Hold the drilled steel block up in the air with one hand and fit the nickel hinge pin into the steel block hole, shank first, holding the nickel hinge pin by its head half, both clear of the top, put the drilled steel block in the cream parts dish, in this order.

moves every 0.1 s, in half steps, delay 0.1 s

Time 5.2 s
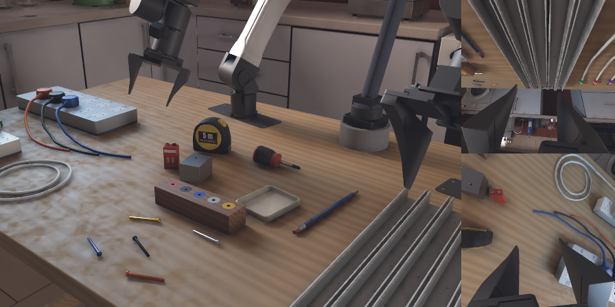C523 R456567481466586462406465504075 L557566371456582464557494418075

hold
R502500496500494500500 L494500501502494498500
R507500489502486500500 L481500504506488497500
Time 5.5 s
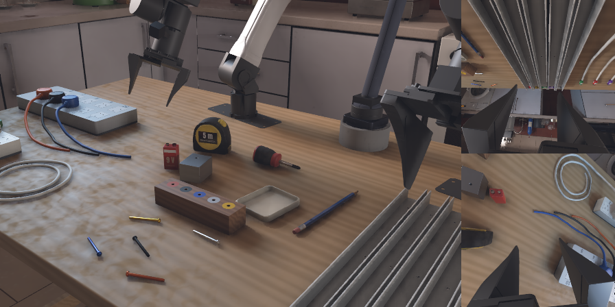C523 R456567481466586462406465503075 L557566371457582463558494419075

R512500481506474501500 L465498508510478497500
R515498475508466503500 L451498509512468499493
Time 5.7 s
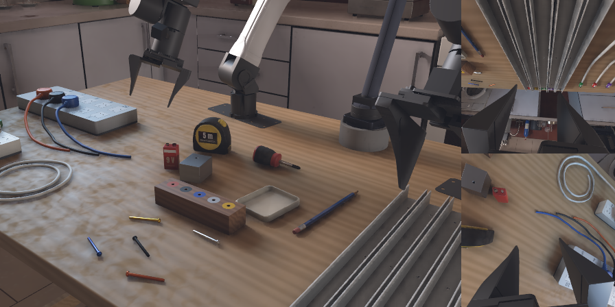C523 R457568480469587462407465495075 L554567372460584464563497423075

R517494472508460505500 L443500510512462497500
R519492472508458505500 L443502510514462498494
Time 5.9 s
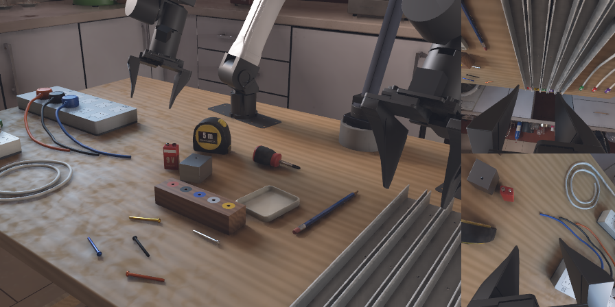C523 R459568477472588460409463482075 L548567373465586463573500431068

R519494472508458505500 L442500512514462498500
R521494472508456503500 L442500514514460498495
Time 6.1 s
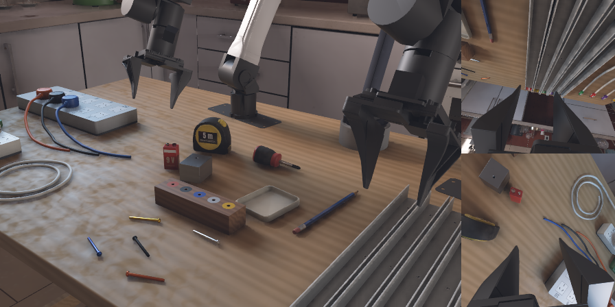C523 R460567475476588459413462469075 L543567374469588464581504441062

R521496472508458503500 L438502515515462496500
R519498472508458505497 L440504516515462496494
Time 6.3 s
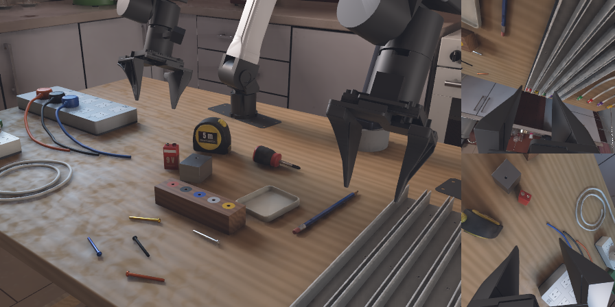C523 R462567472480589459419461456075 L536567375475590465588506452057

R521498474508458505500 L440504514514462498500
R521498474510458503500 L440506516514460498495
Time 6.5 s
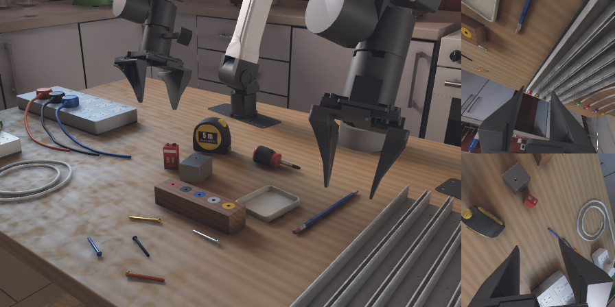C523 R463567470483590459427461444072 L530567377479592467593508465051

R519500474510458503500 L440508518516462498500
R515500475512458505500 L439510522518462498494
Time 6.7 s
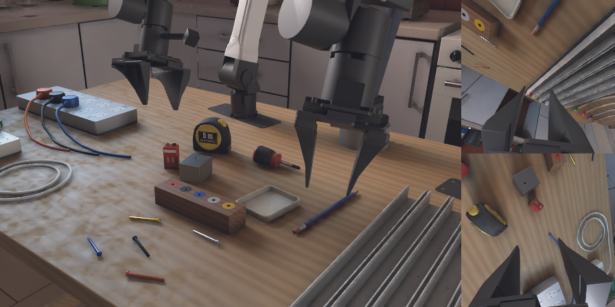C523 R465568467488591460436462433072 L524568378484594469597510478046

R514502477512458505500 L439510522518462498500
R516502478512458505500 L439512522519464496495
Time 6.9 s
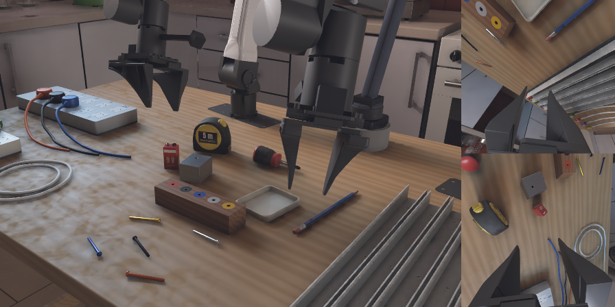C523 R466568465491592462447463424072 L518568380488595473599510492040

R517504476512460505500 L439516522519464496500
R517504476512460505497 L442520520518462498494
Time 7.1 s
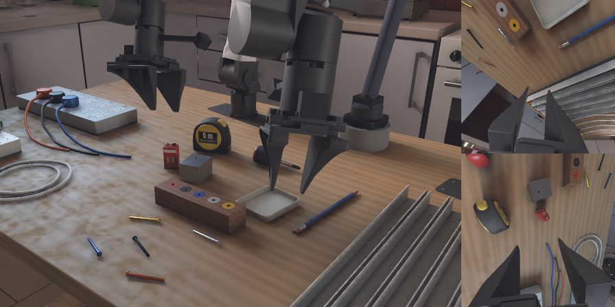C523 R468568463494593463459464416072 L513570382492597477599510505035

R514502477512458505500 L442524520518462498500
R514502477512458505500 L444526520519462496497
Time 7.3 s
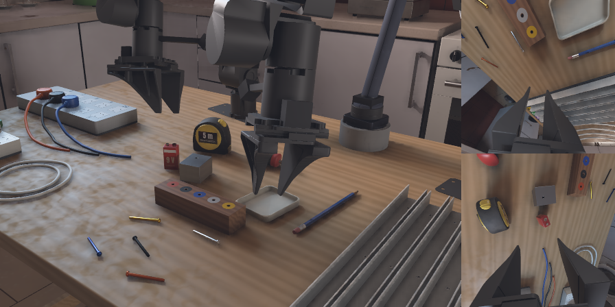C523 R469568460497594466471466410069 L507571383494598481598509519029

R517502476512458505500 L448528521519462496500
R519504476512458505500 L455528521520462498500
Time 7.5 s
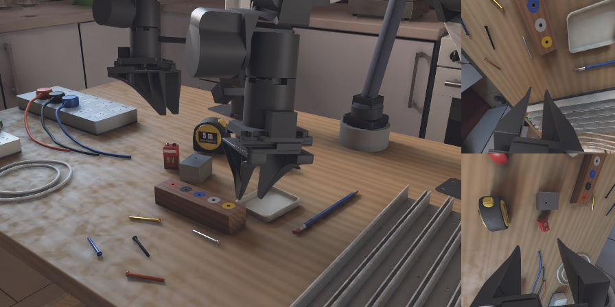C523 R471569458500595468485469406069 L502574384497599486595507532026

R516504478512460505500 L462528516520462498500
R516504480512460505497 L467528510518462498500
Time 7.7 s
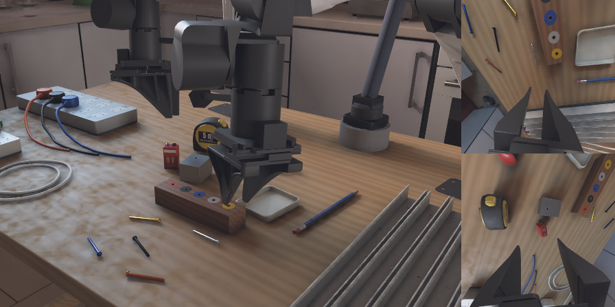C523 R473569455502596471498471404069 L498576385499600492589505545026

R516504480512458505497 L473526509516466498500
R514504477512458505500 L481524510514474498500
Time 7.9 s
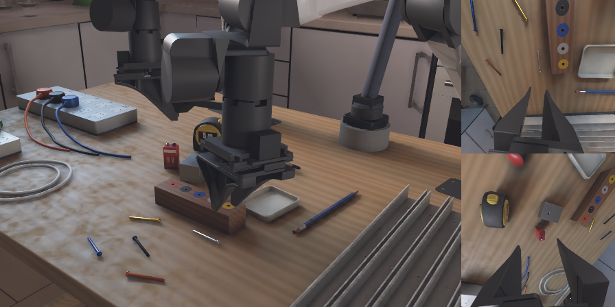C523 R474569453504597475512474404066 L495578386499600497584502555026

R514504477512458505500 L489518509510482497500
R514506479513458505500
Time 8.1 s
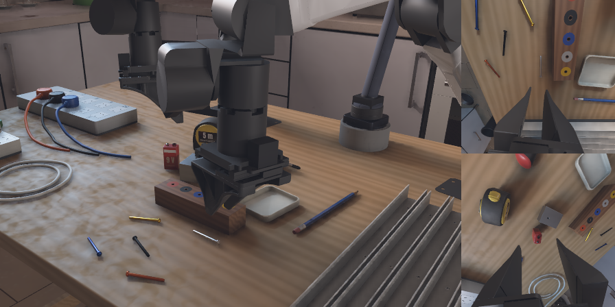C523 R476569451506597478526477406066 L494579387500600500580500560026

R514506479513458505500
R514508479512460505500
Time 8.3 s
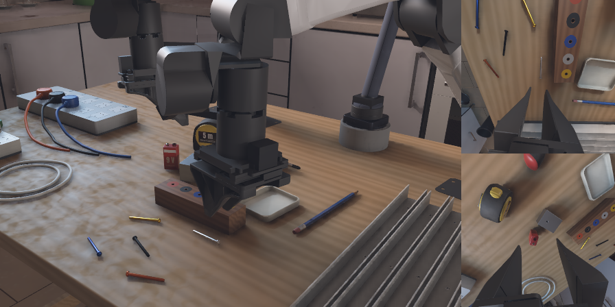C523 R477570448507598483539481410066 L494579386500600500579500561026

R514508481512460505500
R512510483512458505500
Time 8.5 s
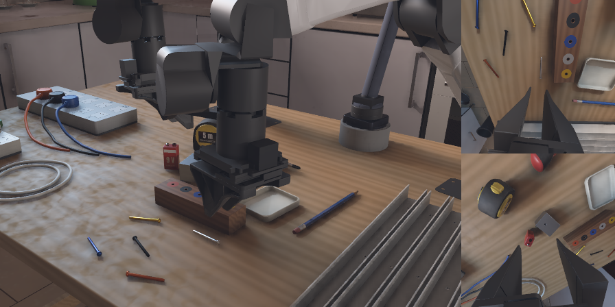C523 R478570446507599486551485415066 L494579386500600500579500561026

R510510485512458505500
R509510487513458505500
